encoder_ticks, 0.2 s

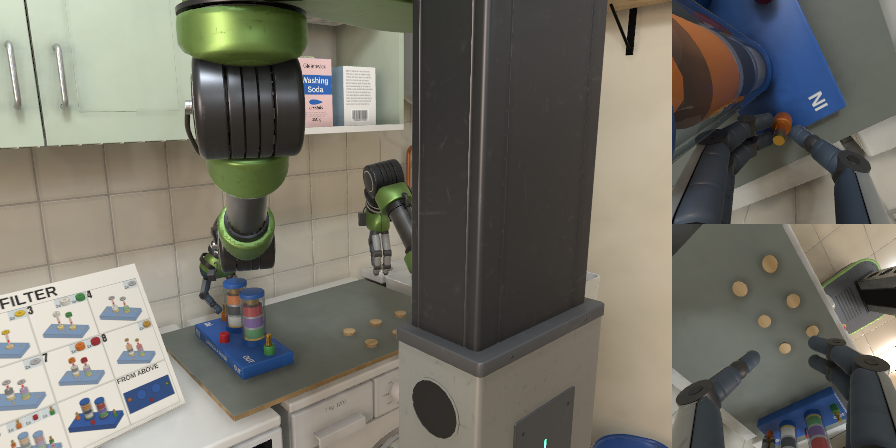R joints 7 1 137 -14 -99 -165, 443 -296 191, 0 0 -100, -87 49 0, 52, tips 0 -35 145, 12 34 147, -12 34 146. L joints -24 46 46 -35 -81 -103, 708 1 75, -3 -7 -100, 64 77 -7, 17, tips 0 16 144, 12 -19 146, -12 -17 147. Torso joints 671. Base. Camera -446 493 546, 78 -59 -21, -60 -80 -3
2131,2055,3606,1886,919,166,52,0,-35,145,12,34,147,-12,34,146,1778,2574,2566,1655,1125,873,17,0,16,144,12,-19,146,-12,-17,147,671,0,0,2048

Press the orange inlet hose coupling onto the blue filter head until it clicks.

2131,2055,3605,1886,920,167,53,0,-35,145,12,35,147,-12,35,146,1778,2572,2659,1660,1049,821,32,0,25,145,12,-24,146,-12,-25,146,671,0,0,2048
